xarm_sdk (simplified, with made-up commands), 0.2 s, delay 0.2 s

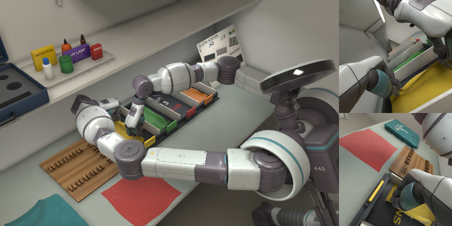R 744 218 66, 1 -26 -97, -3 97 -26, 0, tips 17 53 153, 29 60 153, 5 67 156. L 920 219 64, 6 -33 -94, -3 94 -33, 0, tips 18 -49 154, 32 -59 154, 5 -61 153. Base. Camera -143 965 1131, 53 -57 -63, -72 -69 2
right.set_servo_cartesian([744.2, 217.9, 66.2, -165.0, -0.1, -178.2])
right.set_gripper_position(0)
right.move_thumb(17.2, 52.9, 153.1)
right.move_index(29.3, 59.7, 153.4)
right.move_middle(5.1, 66.7, 156.0)
left.set_servo_cartesian([919.7, 219.4, 64.1, -160.9, 2.4, -177.2])
left.set_gripper_position(0)
left.move_thumb(18.3, -48.9, 154.3)
left.move_index(32.3, -59.0, 153.7)
left.move_middle(5.2, -61.1, 153.5)
base.move(0.0, 0.0, 0.0)

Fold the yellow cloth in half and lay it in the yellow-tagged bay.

right.set_servo_cartesian([744.8, 198.7, 49.3, -162.1, -0.3, -178.2])
right.move_thumb(24.4, 80.9, 141.3)
right.move_index(28.7, 46.6, 147.4)
right.move_middle(6.6, 53.7, 149.4)
left.set_servo_cartesian([920.8, 198.8, 48.0, -160.0, 2.4, -177.2])
left.move_thumb(24.9, -81.1, 141.5)
left.move_index(28.1, -43.2, 145.7)
left.move_middle(6.3, -53.6, 149.6)
base.move(-0.1, 0.0, 0.0)
